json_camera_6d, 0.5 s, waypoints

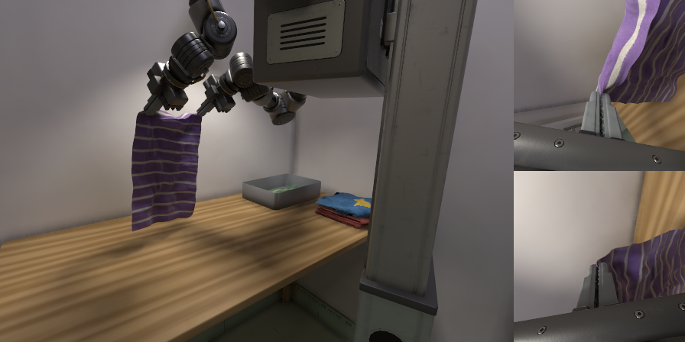R -187 -201 856, -70 46 54, 47 87 -13, 2. L -292 -168 691, -70 46 54, 47 87 -13, 2. Base. Camera 391, 2 -98 -21
{"right": {"position": [-0.187, -0.201, 0.856], "rotation": [0.534, -0.163, 0.830, 0.469, 0.874, -0.130], "gripper": 0.002}, "left": {"position": [-0.292, -0.168, 0.691], "rotation": [0.529, -0.168, 0.832, 0.475, 0.871, -0.126], "gripper": 0.002}, "base": [0.000, 0.000, 0.000]}

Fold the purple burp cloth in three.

{"right": {"position": [-0.187, -0.201, 0.855], "rotation": [0.534, -0.162, 0.829, 0.468, 0.874, -0.130], "gripper": 0.000}, "left": {"position": [-0.292, -0.169, 0.691], "rotation": [0.530, -0.168, 0.831, 0.473, 0.872, -0.126], "gripper": 0.000}, "base": [0.000, 0.000, -0.237]}
